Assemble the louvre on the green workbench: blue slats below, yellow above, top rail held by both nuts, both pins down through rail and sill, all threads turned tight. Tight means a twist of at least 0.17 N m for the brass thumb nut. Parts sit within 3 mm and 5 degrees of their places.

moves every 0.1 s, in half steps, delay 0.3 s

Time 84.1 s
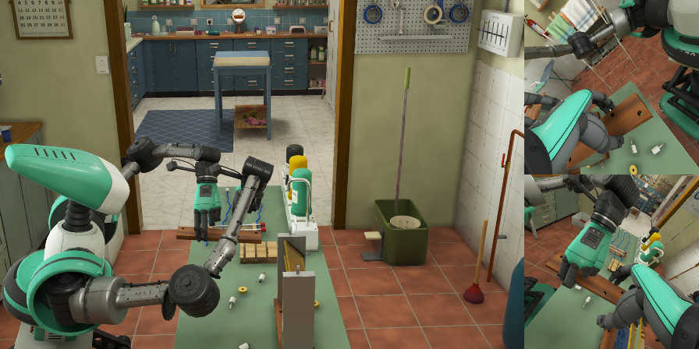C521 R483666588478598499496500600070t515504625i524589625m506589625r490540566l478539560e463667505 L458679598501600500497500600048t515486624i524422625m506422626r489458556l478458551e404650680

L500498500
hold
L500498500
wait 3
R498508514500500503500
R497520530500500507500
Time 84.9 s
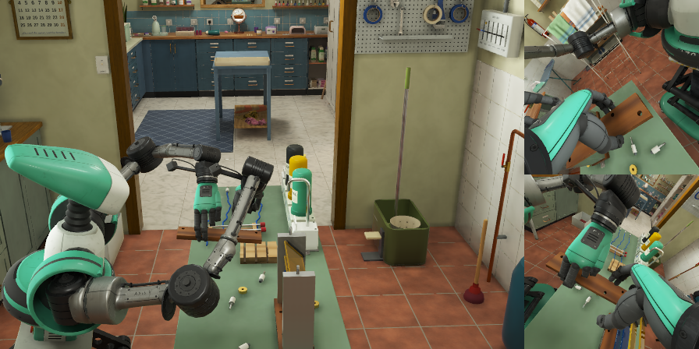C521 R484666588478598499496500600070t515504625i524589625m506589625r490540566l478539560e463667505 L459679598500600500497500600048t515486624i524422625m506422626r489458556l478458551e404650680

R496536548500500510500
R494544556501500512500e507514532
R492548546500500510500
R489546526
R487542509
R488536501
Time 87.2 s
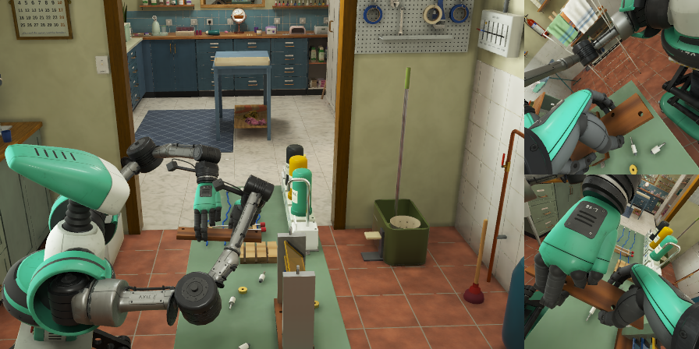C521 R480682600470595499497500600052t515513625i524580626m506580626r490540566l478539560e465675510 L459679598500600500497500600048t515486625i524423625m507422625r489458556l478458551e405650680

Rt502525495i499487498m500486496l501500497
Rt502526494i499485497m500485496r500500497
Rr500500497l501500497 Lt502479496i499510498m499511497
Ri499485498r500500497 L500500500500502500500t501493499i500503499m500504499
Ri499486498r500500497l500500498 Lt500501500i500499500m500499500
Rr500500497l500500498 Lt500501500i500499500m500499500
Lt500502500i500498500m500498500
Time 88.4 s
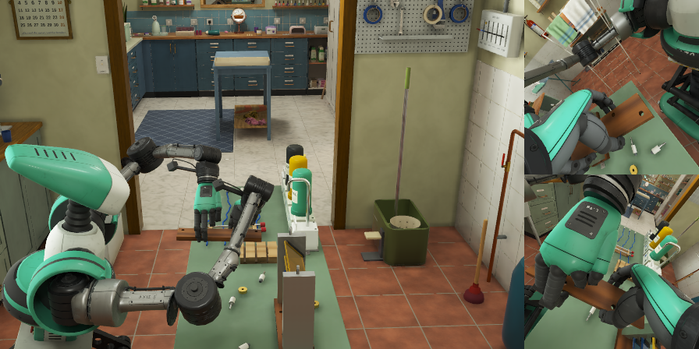C521 R480682600470595499497500600048t516514624i524578625m507578625r491540558l479540553e465675510 L459679598500600500497500600055t515489625i524419625m507419625r489458556l478458551e405650680

R499498498500502500500 L498434524t500501500r500500503l501502505e488480497
R500494497500508500500r500501499l500501499 L498450554r500500502
R502488496500514500500 L496474582r500500502
R506482495500524500500 L496490600r500500502l500500502
R507478492499532498500 L497494604r500500502e463520530
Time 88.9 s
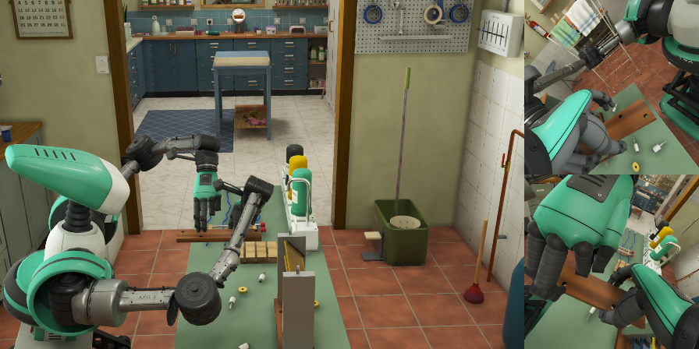C521 R480682600470595500499500600048t516514624i524578625m507578625r490541557l478541551e465675509 L459667603501600500497500600071t515496625i524411625m507411625r490460562l479461558e403647680

R507472490499536498500 L496494602r500500502e462516526
R506470488499538498500 L495494598e467516522
R509472488497538500500 L496496595e471518519
R509472488497538500500 L498496591
R509474488499538498500e492470479 L497496574
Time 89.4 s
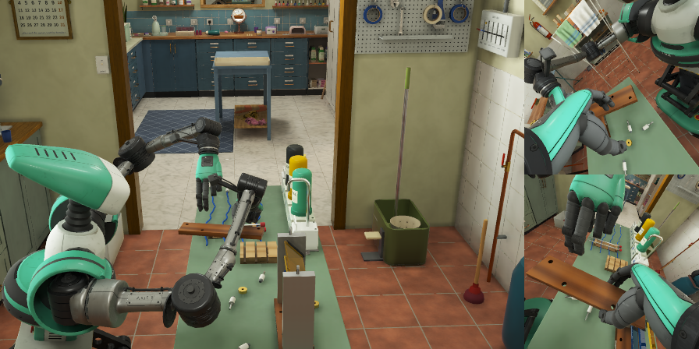C521 R482677599472596506522500598048t516514624i524578625m507578625r490542556l478542551e464672503 L458665626501600500497500600071t515496625i524411625m507411625r490460565l478461560e394653687

R511472487499540498500 L498496551
R514474482499540498500 L498496524
R519478479499538498500
R526480471498538497500
R532482466497538500500 L502500499
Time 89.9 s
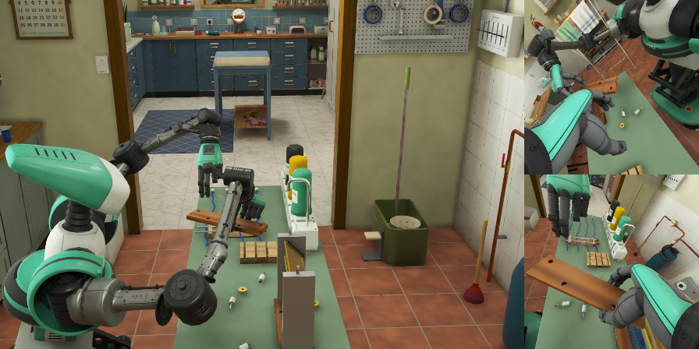C521 R485670596476596513554502584048t516514624i524578625m507578625r490542556l478542551e461666497 L457664645500600500497500600071t515496625i524411625m507411625r490460566l478461560e390655690

R538484460497538500500
R544488455499538498500
R550490450498538497500
R554492448498538497500
R554492445498540497500e490484483
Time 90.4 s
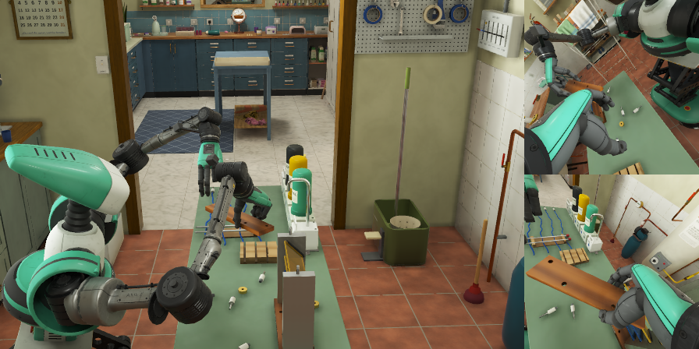C521 R494666587483597519581503558048t516514624i524578625m507578625r490542556l478542551e459662492 L457664645500600500497500600071t515496625i524411625m507411625r490460566l478461560e390655689

R554492445499540498500e490486483
R554492445499538498500e491488487
R554496448497538500500
R552502449496536498500
R546512454498534497500
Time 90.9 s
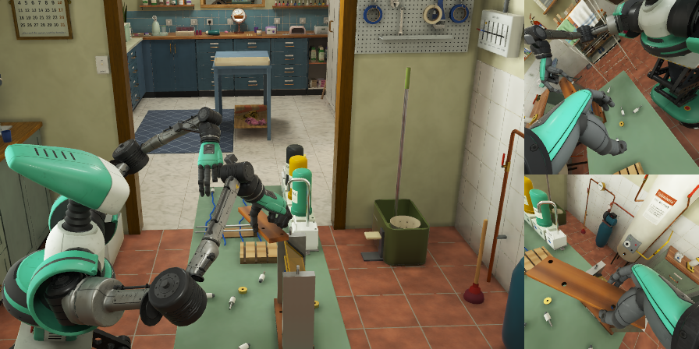C521 R507664575491597521595502531048t516514624i524578625m507578625r490542556l478542551e456659488 L457664645500600500497500600071t515496625i524411625m507411625r490460566l478461560e390655689

R529528469499522498500
R514538485500510500500
R503528498
R500510500
hold
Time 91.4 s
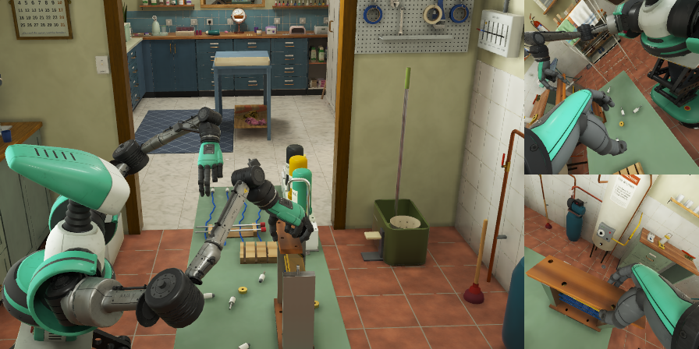C521 R518668564498598521600502505048t516514624i524578625m507578625r490542556l478542551e456661486 L457664645500600500497500600071t515496625i524411625m507411625r490460566l478461560e390655689

hold
hold
hold
hold
hold
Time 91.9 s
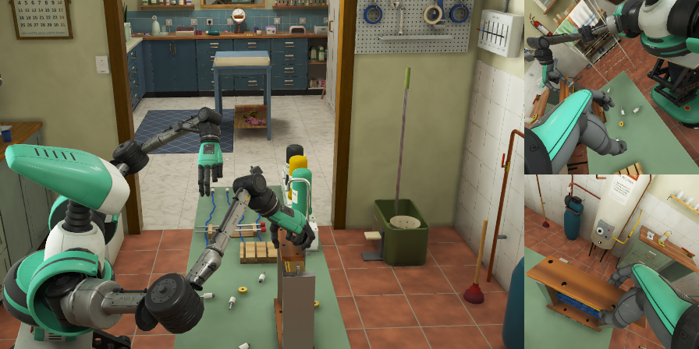C521 R519671564498598521600501504048t516514624i524578625m507578625r490542556l478542551e456661485 L457664645500600500497500600071t515496625i524411625m507411625r490460566l478461560e390655689

R499502498506500498500
R499506498509500496500
R499512496512500496500
R499512496510500497500
R500506497509500498500t503527495m499486497r500501500
R500500500
hold
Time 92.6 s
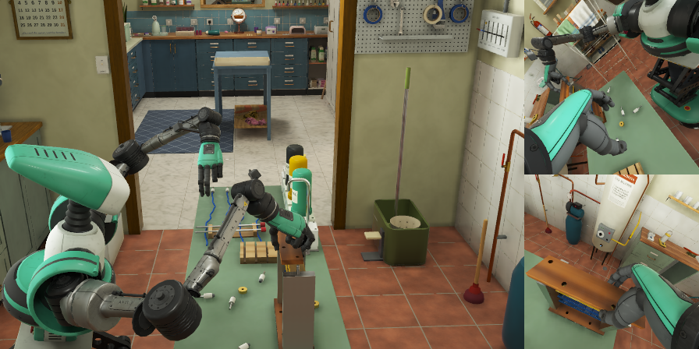C521 R519673563500596528600499504048t516514624i524578625m507578625r490542556l478542551e455664481 L457664645500600500497500600071t515496625i524411625m507411625r490460566l478461560e390655689

hold
R500504500497498500500
R500508500497496500500
R500514500
R499512498
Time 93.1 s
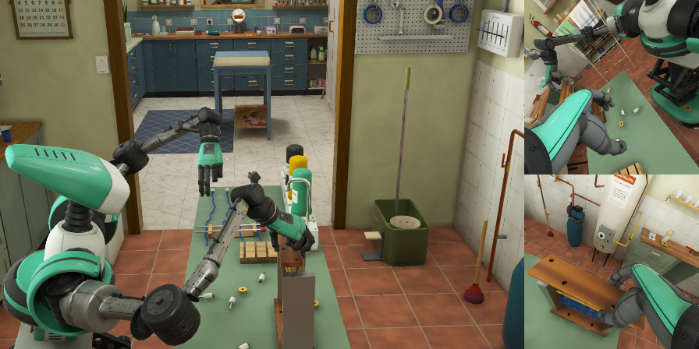C521 R519674564500596528600498505048t516514624i524578625m506577625r490543556l478542551e454665481 L457664645500600500497500600071t515496625i524411625m507411625r490460566l478461560e390655689

R499508498
hold
hold
hold
R500506500
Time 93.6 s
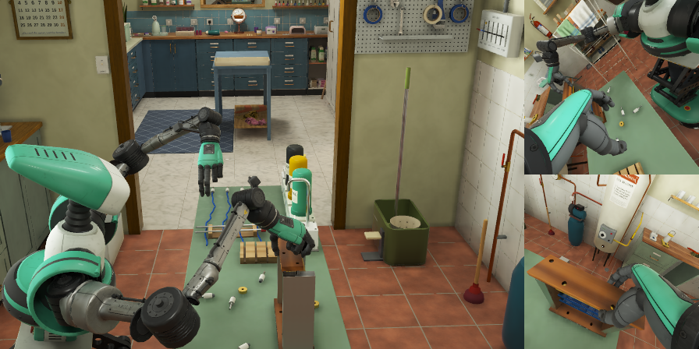C521 R519676563500596528600498506048t516514624i524578625m506577625r490543556l478542551e454666480 L457664645500600500497500600071t515496625i524411625m507411625r490460566l478461560e390655689

R500516500t501527495
R499522498e496504491
R499520498502500499500
hold
hold
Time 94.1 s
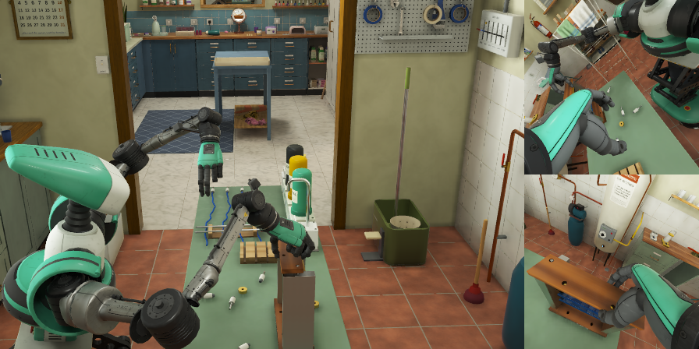C521 R519679563500596528600498506049t516514625i524577625m506577625r490543556l478542551e454667479 L457664645500600500497500600071t515496625i524411625m507411625r490460566l478461560e390655689

R500502500
hold
Rt500521497i499490499m500490498 L501498502
Rt500507499i500497499m500496499 L507496510
R500502500500502500500t500499500i500501500m500501500 L518492521
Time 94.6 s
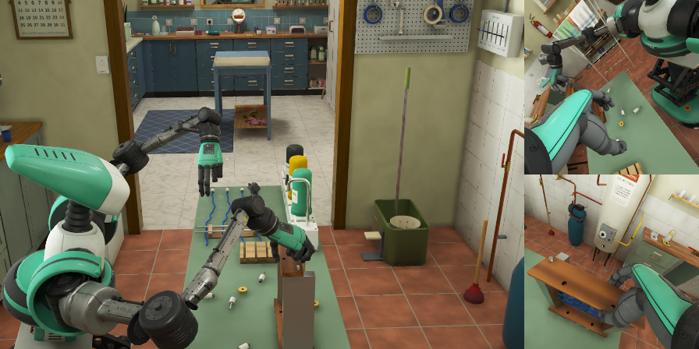C521 R519680563501596529600498506048t516514625i524577625m506577625r490543556l478542551e454668478 L457664645500600500497500600071t515496625i524411625m507411625r490460566l478461560e390655689

R500502500500500500500t500499500i500501500m500501500 L530486535
Rt500498500i500502500m500502500 L542482544
Rt500498500i500502500m500502500 L547480550
R500496500t500495500i500505500m500506500r500499501l500499501 L546480548e536478471
R500480500t499494500i500507500m500507500r500498504 L535482541
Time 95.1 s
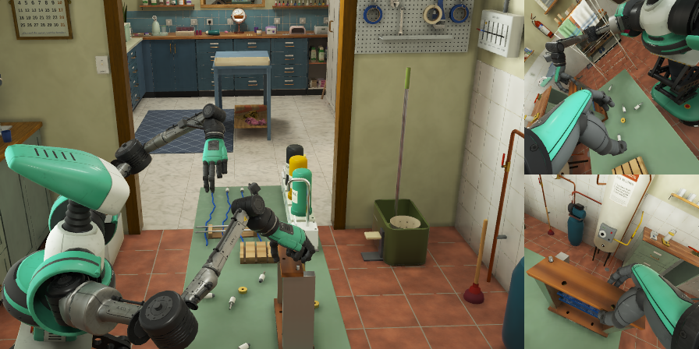C521 R519680563500596529600498506053t516511625i524579625m506579625r490543556l478542551e454668478 L463662651500600500497500600071t515496625i524411625m507411625r490460566l478461560e395654687

R497462502t499496500r500499504l501498505 L524486529
R484450512497498500500t499499500i500503500r500499507l501499503 L512494516
R469448528494496499500l501499506
R448462551493494500500r500499505
R431482568490492500500r500500502l500499504e510472534
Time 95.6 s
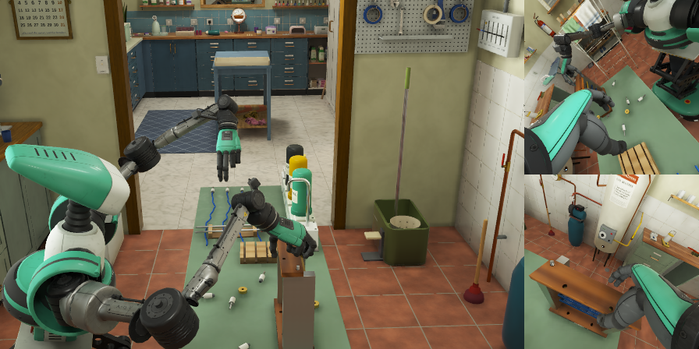C521 R518674564500596528600498506066t515506625i524587625m506586625r490541561l479540554e454665480 L471658660500600500497500600071t515496625i524411625m507411625r490460566l478461560e403650681

R421496575489490498500r500500502l500500502e511474539
R423500577489490498500l500500501e513476548
R428512578490492500500e514480552
R435526577488492501500
R446548575487490499500
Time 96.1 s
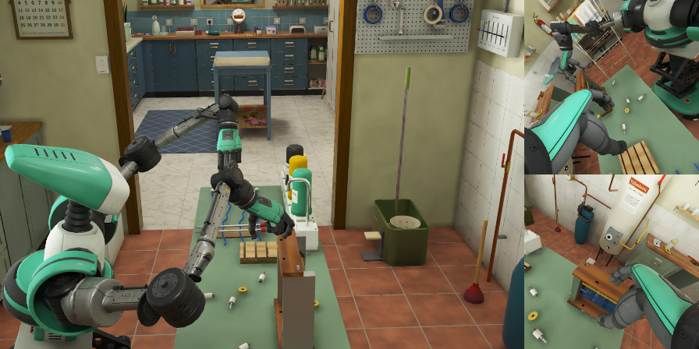C521 R501670580500598520599498514065t515506625i524587625m506587625r490540566l479539559e457659490 L471658661500600500497500600071t515496625i524411625m507411625r490460566l478461560e403650681

R458564571490490500500
R470580564492492499500
R483588557493494500500e513520545
R489592553493494500500
R491592552494494499500
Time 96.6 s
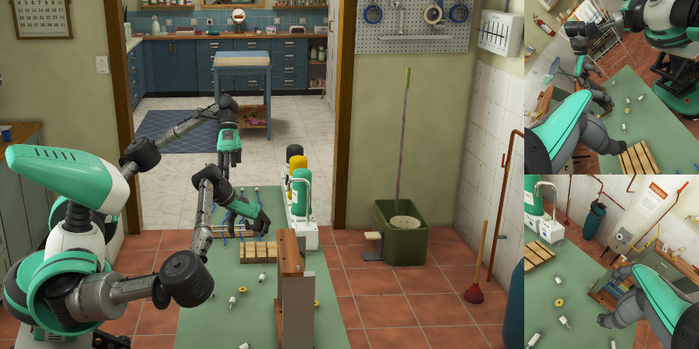C521 R488683598499599510598499521065t515506625i524587625m506587625r490540566l479539559e461659504 L471658661500600500497500600071t515496625i524411625m507411625r490460566l478461560e403650681

R491594552494494499500
R492592550493494498500
R492594550492494499500e505530551
R493596548494494499500e502530550
R494596536497496500500e502534536
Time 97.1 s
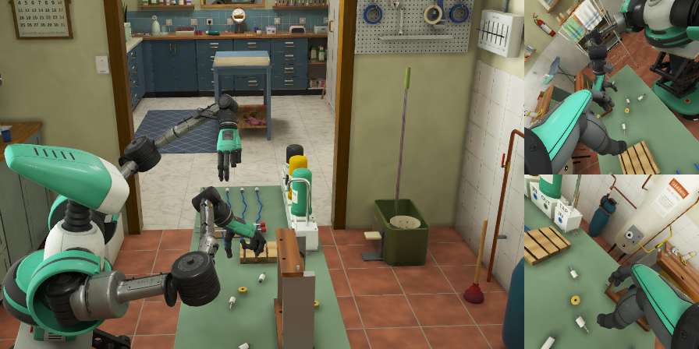C521 R486707611499600504596500526065t515506625i524587625m506587625r490540566l479539559e464666516 L471658661500600500497500600071t515496625i524411625m507411625r490460566l478461560e402650681

R497590522497498500500
R496576508
R498554501
R500528500
hold
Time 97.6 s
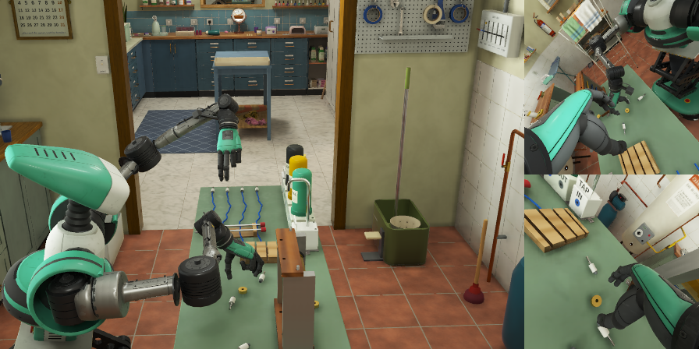C521 R484730619499600499596501529065t515506625i524587625m506587625r490540566l479539559e464675525 L471658661500600500497500600071t515496625i524411625m507411625r490460566l478461560e402650681

hold
hold
Rt500505500i500495500m500494500
Rt500510500i500489500m500490500
Rt500503500i500498500m500498500r500500499
R499502498t500512499i499495500m500495499r500500498l500500498
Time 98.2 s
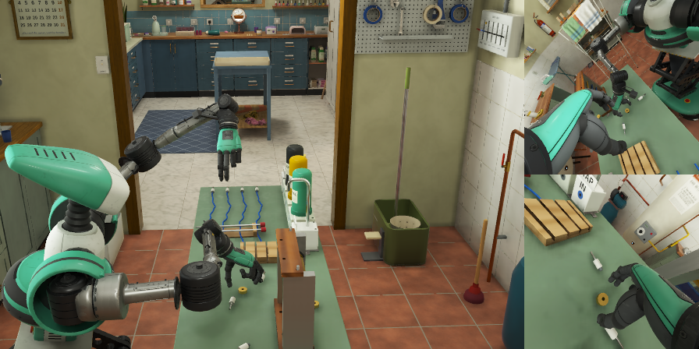C521 R484734619499600500596501529064t515507625i524586626m506586625r490540566l479539559e464677525 L471658661500600500497500600071t515496625i524411625m507411625r490460566l478461560e402650681

R499514498t500502500i500497500m500497500r500499500l500500501
R500528500t500503500r500500501l500500501
R500534500t500505500i500496500m500496500r500500501l500500501
R500532500t501517497i499492499m500492498r500500497l501500497
R498518501t499500500i500500499m500500501r499500500l501500500
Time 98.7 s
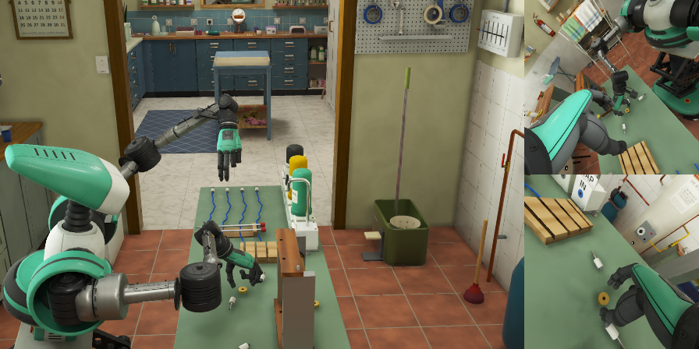C521 R484736619499600500596501529045t515517624i524577626m506577625r490540566l478539560e464678525 L471658661500600500497500600071t515496625i524411625m507411625r490460566l478461560e402650681

Rt500495500i500502500m500502501r500500501
Rr500500502l500500502
R499500498
Rt500503500i500497500m500497500
R503500500t500505500i500495500m500495500
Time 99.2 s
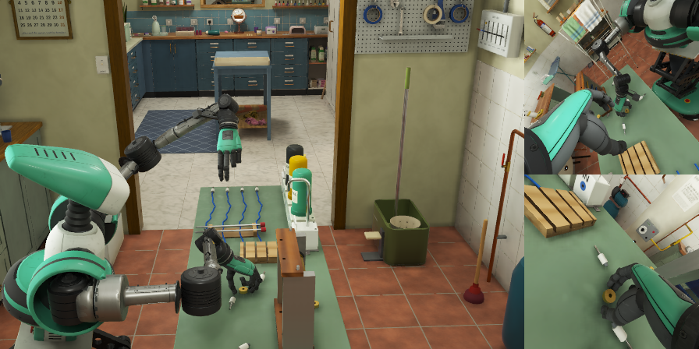C521 R484741619499600500596501529042t515519624i523576625m506575626r490540566l479539560e464681526 L471658661500600500497500600071t515496625i524411625m507411625r490460566l478461560e402650681

R504500502t500505500i500495500m500495500
Rt500504500i500495500m500495500
R500500500t500504500i500495500m500495500
Ri500495500m500495500
Rt500503500i500495500m500495500
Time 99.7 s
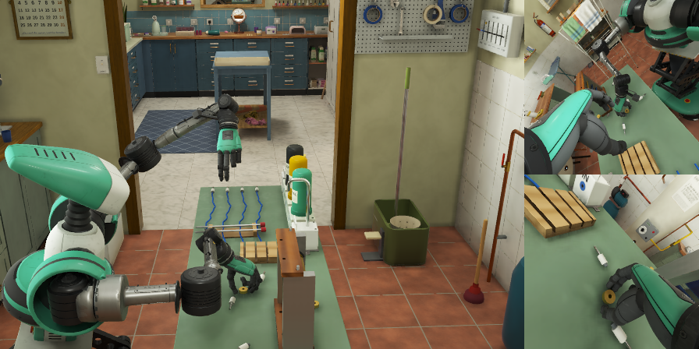C521 R485741620499600500596501529032t515523624i523570625m506570625r490540566l479539560e464681526 L471658661500600500497500600071t515496625i524411625m507411625r490460566l478461560e402650681

Rt500503500i500495500m500495500
Rt500504500i500495500m500495500
Rt500499500i500494500m500497500
R500498500t500503499i500498499m500498499
R497482500t500511497i499496498m500496497r500501498l500500498e500484497
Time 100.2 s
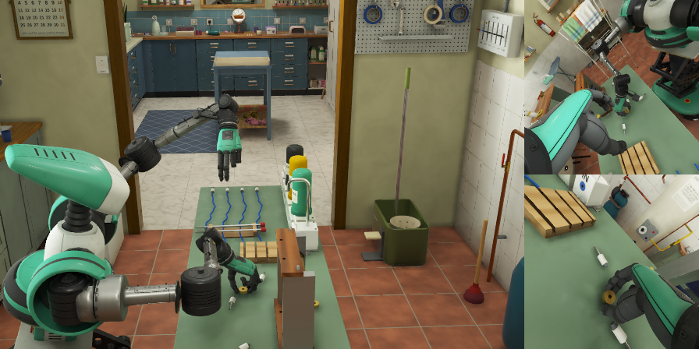C521 R485741620499600500596501529023t515526625i524564626m506564626r490540566l479539560e464681526 L471658661500600500497500600071t515496625i524411625m507411625r490460566l478461560e402650681

R496458498500498500500t501519495i499495498m500494497r500500497
R496430491500494500500i499493498m500493497l501500497
R494412482500490500500i499492498r500500497 L499498498
R495404466500482500500m499491497r500500497l501501497
R492404452500472500500r500500497e498458427
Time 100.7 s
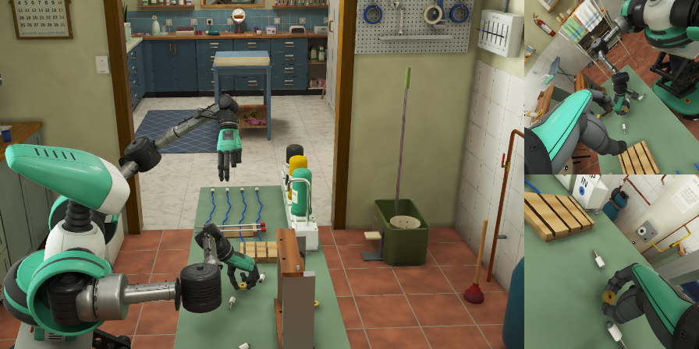C521 R484733619499600500595501531020t515528624i524564625m506563625r490540564l479539558e465677524 L471658661500600500497500600071t515496625i524411625m507411625r490460566l478461560e402650681

R490404443500466500500r500500497l500500498e494460418
R489404441500466500500m500492497r500500497l500500498e490466418
R489406441500466500500e485472426
R491406440498464501500r500501497l500501498e482476429
R492406442500464503500e479478431
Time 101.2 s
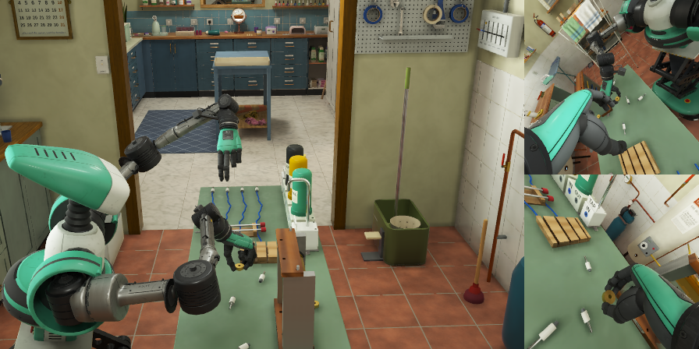C521 R482709607500600500585500552020t515528624i524563625m506563625r490540560l479540554e464667507 L471658660500600500497500600071t515496625i524411625m507411625r490460566l478461560e403650681

R492406442501464502500e480486443
R497408438500464500500r499501499l500501499e480490450
R503414436498462501500e481494454
R517422435498462501500e482496459
R529436434498462501500r500502499
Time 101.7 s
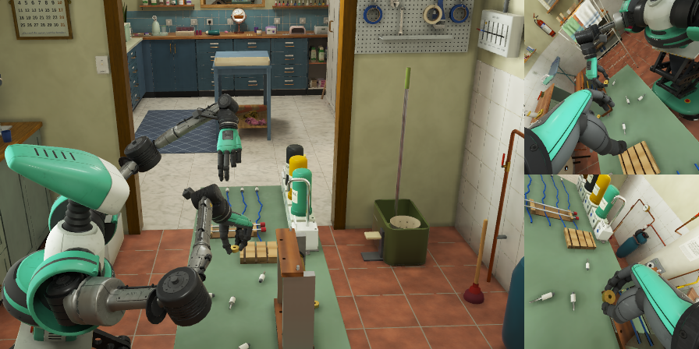C521 R480685592500600500565500576020t515528624i524563625m506563625r490541557l479541552e459663491 L471658660500600500497500600071t515496625i524411625m507411625r490460566l478461560e403650681

R544450435500462500500
R554462435500460500500
R567474436500460500500
R574480435498460501500
R579486435498462501500
